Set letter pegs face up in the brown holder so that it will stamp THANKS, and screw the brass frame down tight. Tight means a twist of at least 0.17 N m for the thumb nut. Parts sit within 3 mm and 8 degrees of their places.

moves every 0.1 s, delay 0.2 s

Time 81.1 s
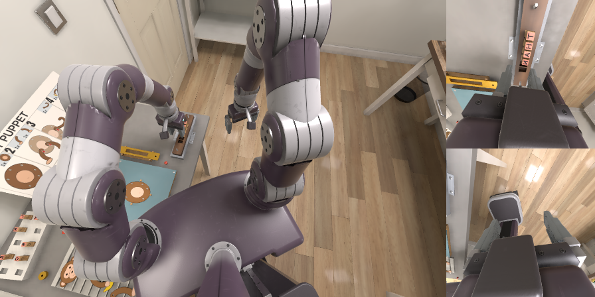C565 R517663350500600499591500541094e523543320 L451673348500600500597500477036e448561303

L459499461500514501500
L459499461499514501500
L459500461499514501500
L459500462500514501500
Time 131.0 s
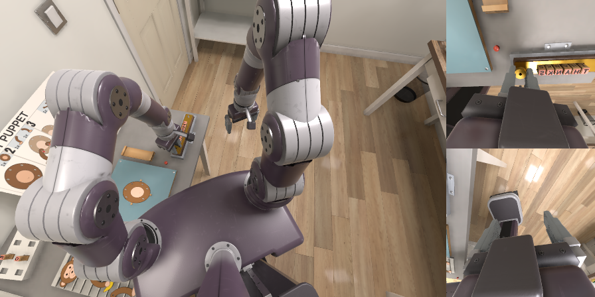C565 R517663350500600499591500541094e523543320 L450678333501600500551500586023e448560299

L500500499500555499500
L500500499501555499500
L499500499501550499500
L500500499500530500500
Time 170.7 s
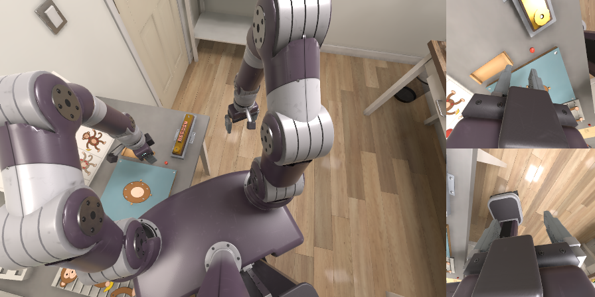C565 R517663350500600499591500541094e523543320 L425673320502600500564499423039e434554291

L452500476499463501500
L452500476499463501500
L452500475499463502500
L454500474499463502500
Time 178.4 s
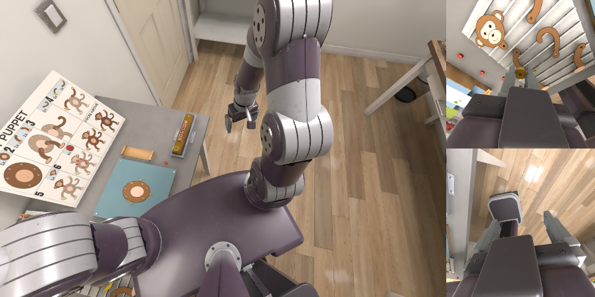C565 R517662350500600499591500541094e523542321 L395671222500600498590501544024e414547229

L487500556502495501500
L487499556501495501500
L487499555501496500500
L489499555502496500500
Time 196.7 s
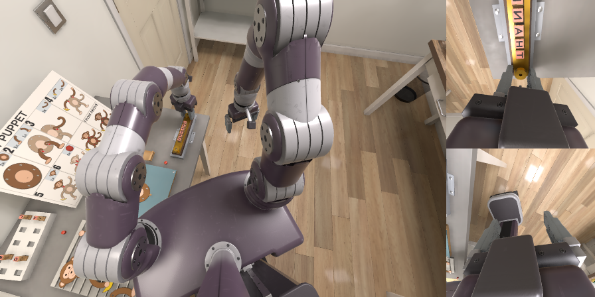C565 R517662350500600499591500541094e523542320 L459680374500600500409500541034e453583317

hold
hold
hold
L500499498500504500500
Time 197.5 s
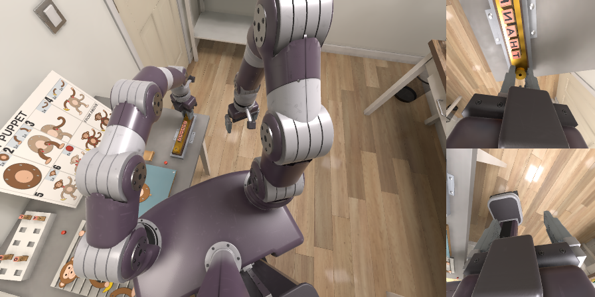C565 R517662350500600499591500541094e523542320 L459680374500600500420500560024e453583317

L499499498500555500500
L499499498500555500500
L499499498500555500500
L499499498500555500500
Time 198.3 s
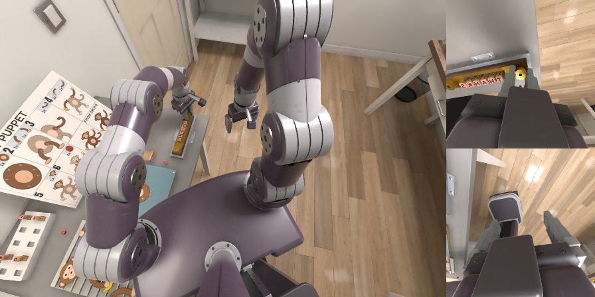C565 R517662350500600499591500541094e523542319 L459680374499600500565500576024e453583317

L499499498500555500500
L499500498500555500500
L499500498499555500500
L499500498499555500500
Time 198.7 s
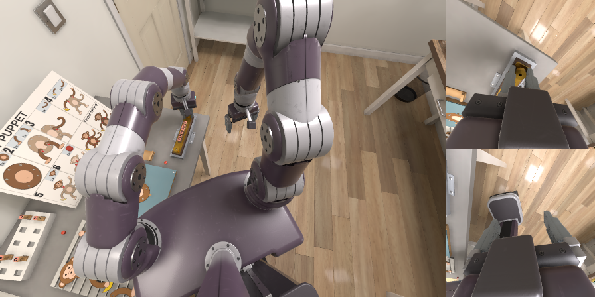C565 R517662350500600499591500541094e523542319 L459680374500600501600500505024e453583317

L499500498500555500500
L499500498500555500500
L499500498500555500500
L499500498500555500500
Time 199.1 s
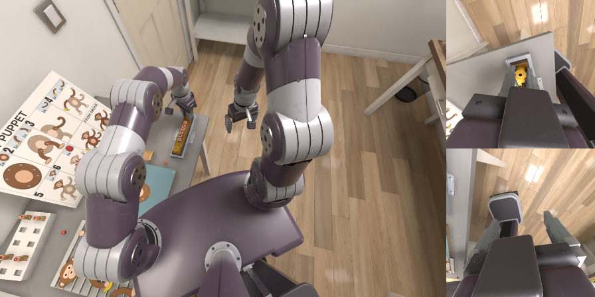C565 R516662350500600499591500541094e523542320 L459680375500600501571500430024e453583317

L499500498500555500500
L499500498500555500500
L499500498500555500500
L499500498500556500500
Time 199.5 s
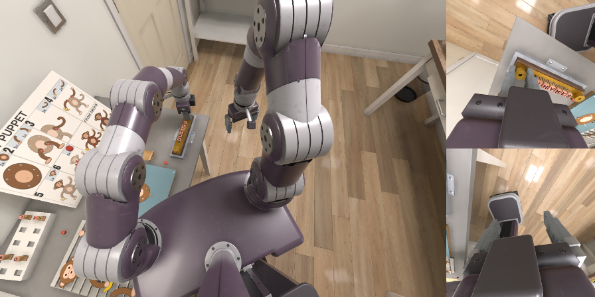C565 R516662350500600499591500541094e523542320 L459680375500600501497501400024e452583317

L499500498500556500500
L499500498500555500500
L499500498500555500500
L499500498500551500500
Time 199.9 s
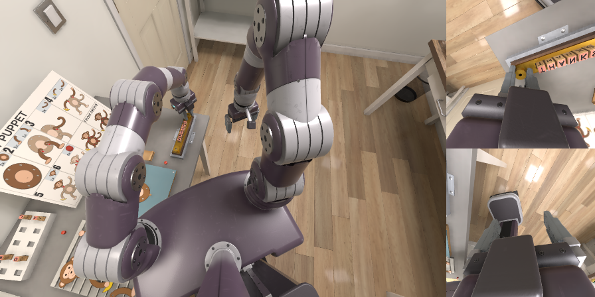C565 R516662350500600499591500541094e523542320 L458680374500600500424500435024e452583317

L499500498500532500500
L500500498500512500500
hold
hold
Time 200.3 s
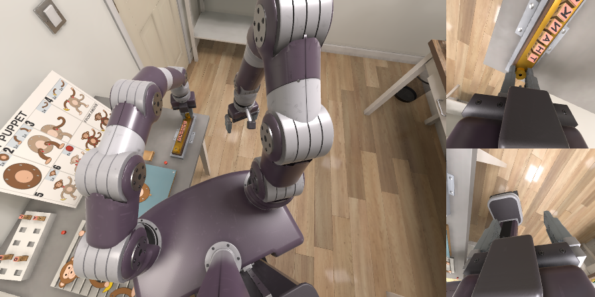C565 R517662350500600499591500541094e523542320 L458680374500600500401500486024e452583317

L500500498500476500510
L500500498500453500500
L499500498500445500500
L499498500500445500500
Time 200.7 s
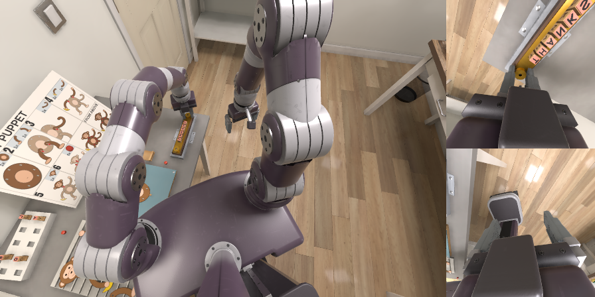C565 R517662350500600499591500541094e523542320 L459680374500600500406500466034e453583317

L500498500500445500500
L500499499500445500500
L500499499500445500500
L500499499500445500500
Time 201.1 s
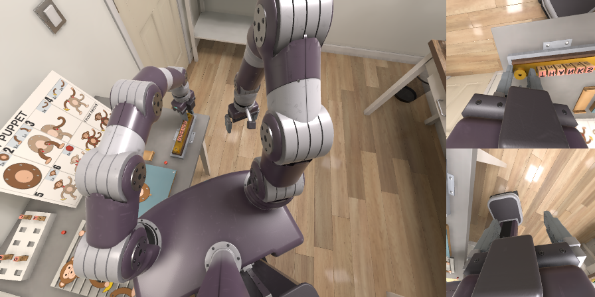C565 R517662350500600499591500541094e523542320 L459680374500600500461500408034e453583317

L500499499500445500500
L499499498500445500500
L499499498500445500500
L499499499500445500500
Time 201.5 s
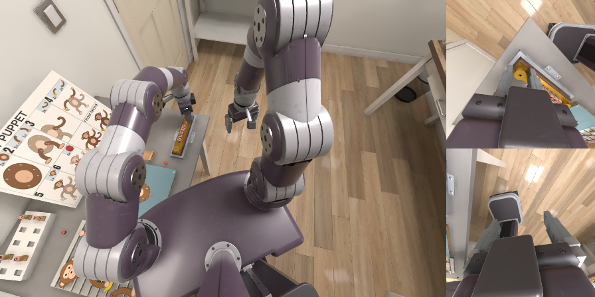C565 R517662350500600499591500541094e523542320 L459680375500600500531500405034e453583317

L500499499500445500500
L500499499500445500500
L500499498500445499500
L499499498500445499500
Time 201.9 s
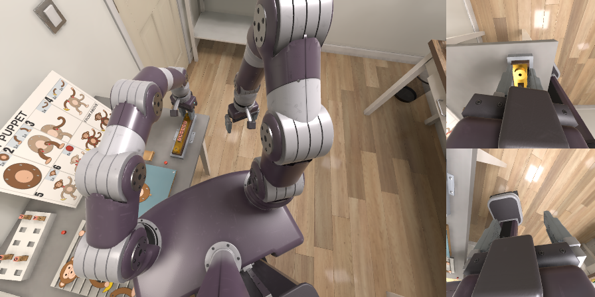C565 R517662350500600499591500541094e523542320 L459680374500600501595500468034e453583317

L499499499500445500500
L499499499500445500500
L500499499500445500500
L500499499500445500500
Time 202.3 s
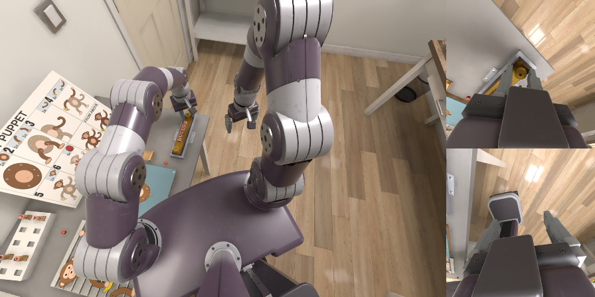C565 R517662350500600499591500541094e523542320 L459680374500600500588500547034e453583317

L500499499500445500500
L499499499500445500500
L499499499500445500500
L500499498500445500500
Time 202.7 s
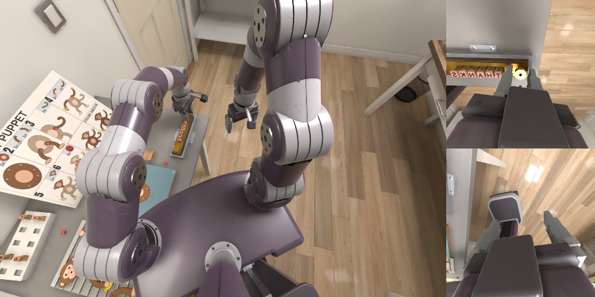C565 R517662350500600499591500541094e523542320 L459680374500600500525500597034e453583317

L500499498501445500500
L500499499501445500500
L499499499500445500500
L499499499500448500500
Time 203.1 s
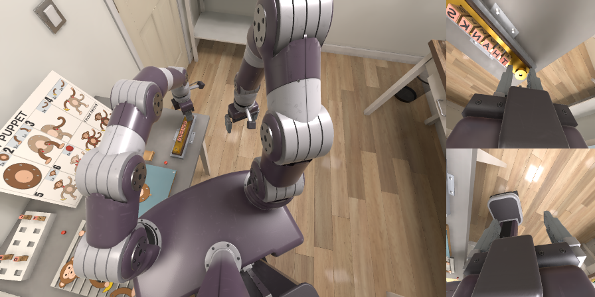C565 R517662350500600499591500541094e523542320 L459680374500600500455500589034e453583317

L500499499500468500500
L500499498500489500500
hold
L499499499500500500466
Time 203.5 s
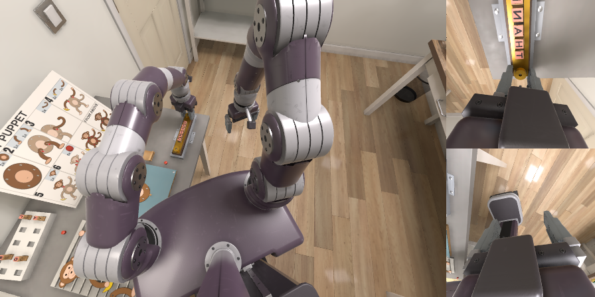C565 R517662350500600499591500541094e523542320 L459680374500600500409500541034e453583317

hold
hold
hold
L500499499500504500500
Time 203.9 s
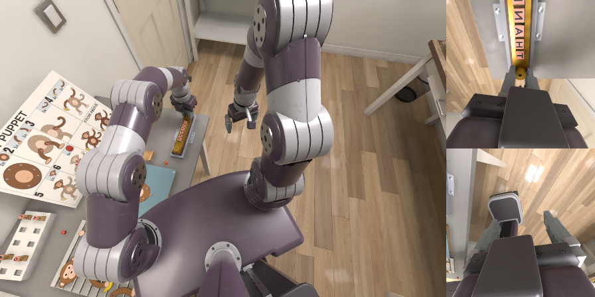C565 R517662350500600499591500541094e523542320 L458680374500600500408500539023e453583317

L500499499500523500500
L500499499500543500500
L500499499500553500500
L500499499500555500500
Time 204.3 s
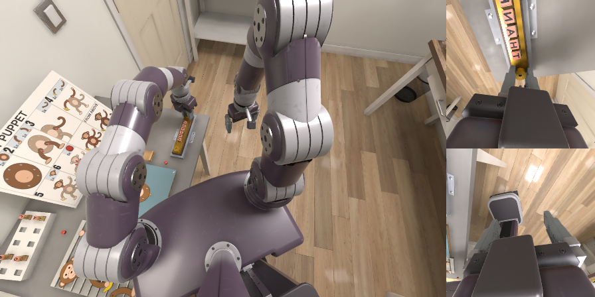C565 R517662350500600499591500541094e523542320 L459680374500600500419500559023e453584317

L499499498500555500500
L499499498500555500500
L499499498500555499500
L500499498500555499500
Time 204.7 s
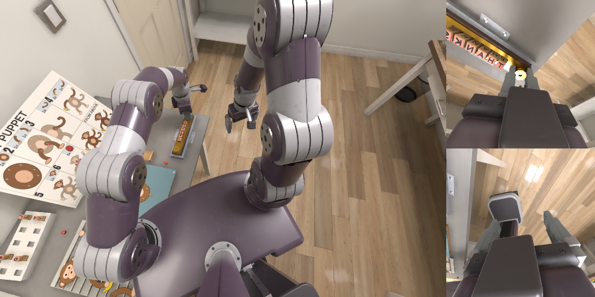C565 R517662350500600499591500541094e523542320 L459680374499600500488500599023e453583317

L500499498500555500500
L500499498500555500500
L499499498500555499500
L499499498500555499500
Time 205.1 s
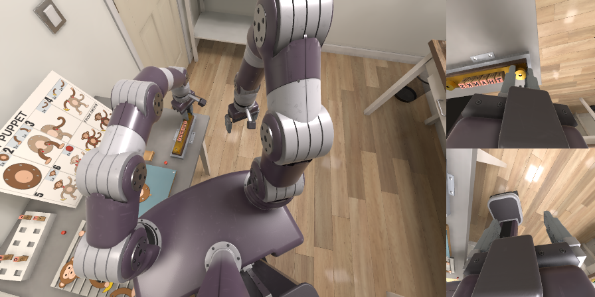C565 R517662350500600499591500541094e523542319 L459680374499600500564500576023e453583317

L499499497500555500500
L500499497500555500500
L500500497500555500500
L499499497500555500500
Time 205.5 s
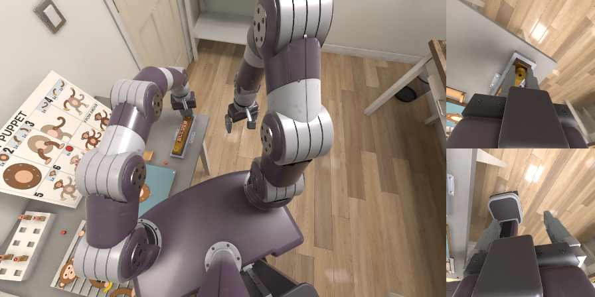C565 R517662350500600499591500541094e523542319 L459680375500600501600500505023e453583317

L499499497500555500500
L499499497500555500500
L499499497500555500500
L499499497500555500500
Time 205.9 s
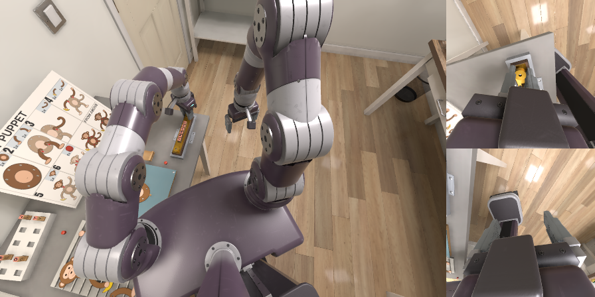C565 R517662350500600499591500541094e523542319 L459680374500600501571500430023e453583317

L499499498499555500500
L499499498500555500500
L499499498500555500500
L499500498500555500500
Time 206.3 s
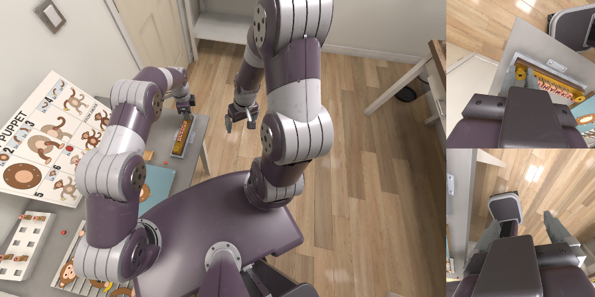C565 R517662350500600499591500541094e523542319 L459680375501600500497500400023e452583317

L499500498500555500500
L499500498500555500500
L499500498500555500500
L500500499500551500500
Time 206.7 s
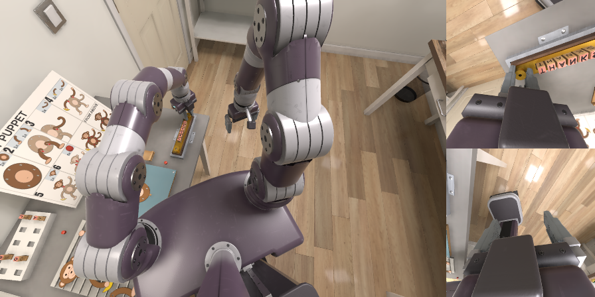C565 R517662350500600499591500541094e523542320 L458680374500600500425500434023e452583317

L500499499500532500500
hold
hold
hold
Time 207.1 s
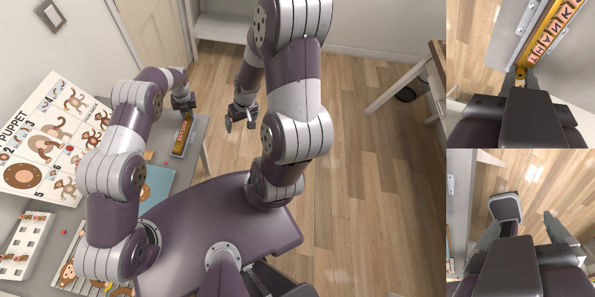C565 R517662350500600499591500541094e523542320 L459680374500600500401500487023e453584317

L500499499500477500510
L500499499500454500500
L499499499500446500500
L499499499500445500500
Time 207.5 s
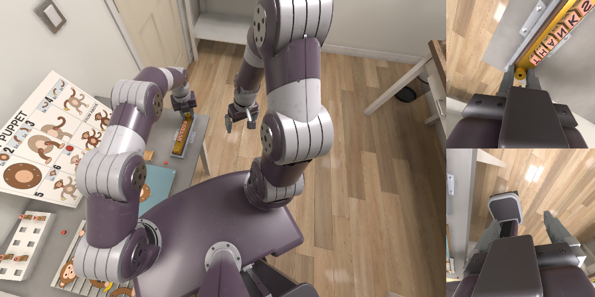C565 R517662350500600499591500541094e523542320 L459680374500600500406500465033e453584317

L500499498500445500500
L500499498500445500500
L500499499500445500500
L499499499500445500500
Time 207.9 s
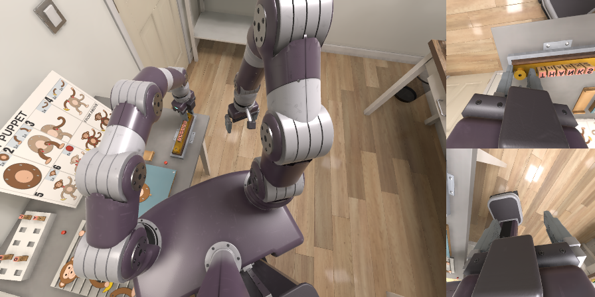C565 R517662350500600499591500541094e523542320 L459680374500600500462500408033e453583317

L499499499500445500500
L499499499500445500500
L500499498499445500500
L500499498499445500500
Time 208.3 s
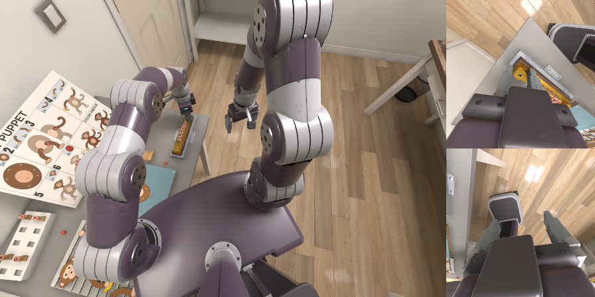C565 R517662350500600499591500541094e523542320 L458680374500600500542500409033e453583317

L500499499500445500500
L499499499500445500500
L499499499500445500500
L500499499500445501500
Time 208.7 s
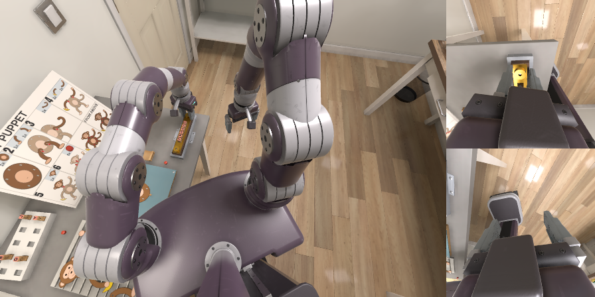C565 R517662350500600499591500541094e523542320 L459680374500600500591500459033e453584317

L500498499500445500500
L500498498500445500500
L499499498500445500500
L499499499500445500500
